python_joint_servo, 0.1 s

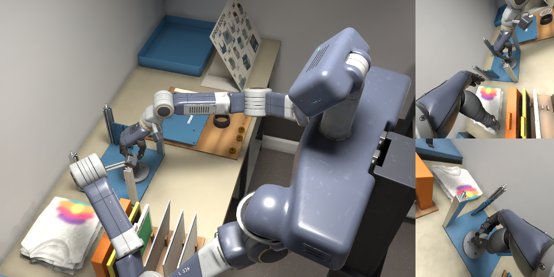R joints 18 62 -67 60 57 -57 -3, 644 -48 941, -1 0 -100, 80 60 -1, 9, tips 15 34 125, 24 56 125, 6 60 126, -10 43 56, -22 42 51. L joints 41 65 -53 85 65 -84 -11, 571 189 1081, 0 0 -100, -77 63 0, 96, tips 15 12 123, 21 -106 124, 4 -106 125, -13 -107 122, -28 -104 102. Torso joints 647. Base. Camera -48 700 2055, 34 -61 -72, -88 -48 0
right.servo_j([0.323, 1.085, -1.169, 1.041, 0.989, -0.992, -0.054])
right.gripper.move(0.009)
right.move_thumb(0.015, 0.034, 0.125)
right.move_index(0.024, 0.056, 0.125)
right.move_middle(0.006, 0.060, 0.126)
right.move_ring(-0.010, 0.043, 0.056)
right.move_little(-0.022, 0.042, 0.051)
left.servo_j([0.724, 1.133, -0.928, 1.487, 1.138, -1.469, -0.200])
left.gripper.move(0.096)
left.move_thumb(0.015, 0.012, 0.123)
left.move_index(0.021, -0.106, 0.124)
left.move_middle(0.004, -0.106, 0.125)
left.move_ring(-0.013, -0.107, 0.122)
left.move_little(-0.028, -0.104, 0.102)
torso.move(0.647)
base.move(0.000, 0.000, 0.000)

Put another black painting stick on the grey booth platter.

right.servo_j([0.307, 1.039, -1.174, 0.996, 0.967, -0.930, -0.080])
right.gripper.move(0.000)
right.move_thumb(0.015, 0.048, 0.120)
right.move_index(0.023, 0.050, 0.123)
right.move_middle(0.006, 0.052, 0.123)
right.move_ring(-0.011, 0.043, 0.056)
left.servo_j([0.724, 1.133, -0.928, 1.488, 1.138, -1.469, -0.200])
